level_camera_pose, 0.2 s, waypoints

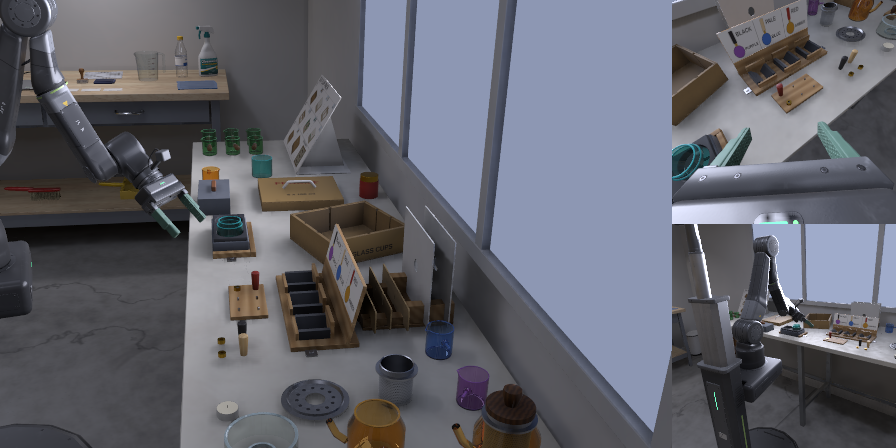R -331 640 1574, 68 67 -30, -41 0 -91, 95. Base. Camera 784, 1 37 93, 100 -2 0
R417660644568567470459500409095 B500500500

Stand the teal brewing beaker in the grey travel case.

R417660643 B503508500
